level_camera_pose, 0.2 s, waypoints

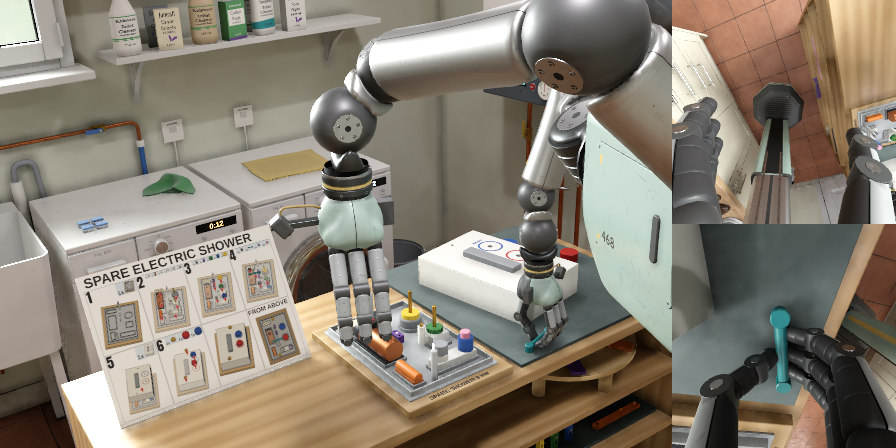R 378 876 1424, 4 100 -4, 76 -6 -65, 7, tips 0 -15 144, 23 11 146, 0 10 147, -23 9 147. L -6 464 862, 0 100 0, -15 0 99, 126, tips 0 76 145, 23 -74 147, 0 -74 147, -23 -74 147. Base. Camera 903, -2 38 92, 100 6 0
R594719606504600496576494435007t500500500i500500500m500500500r500500500 L499616465500600500485500599126t500500500i500500500m500500500r500500500 B500500500

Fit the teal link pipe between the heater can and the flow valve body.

R594716606504600496576494435000t500520491i500490497m500489495r500490495
